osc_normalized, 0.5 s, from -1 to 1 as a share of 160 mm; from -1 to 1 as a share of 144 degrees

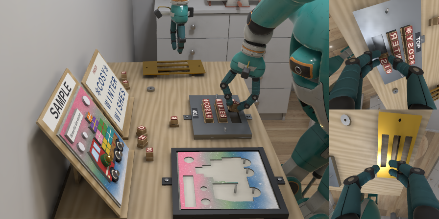R 469 -253 954, 1 0 -100, -1 -100 0, 20, tips 0 -19 146, 12 18 147, -12 18 147. L 383 81 903, 19 -3 -98, 84 -51 18, 15, tips 0 17 146, 12 -15 147, -12 -16 147. Base. Camera 759 965 1408, -17 -86 -49, -98 20 -1

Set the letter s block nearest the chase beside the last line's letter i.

[0.000, 0.000, 0.000, 0.000, 0.000, 0.000, 0.68, 0.000, 0.000, 0.000, 0.000, 0.000, 0.000, 0.000, 0.000, 0.000, -0.006, -0.043, -0.051, 0.000, 0.008, -0.009, 0.79, 0.000, 0.000, 0.000, 0.000, 0.000, 0.000, 0.000, 0.000, 0.000, 0.000, 0.000, 0.000]
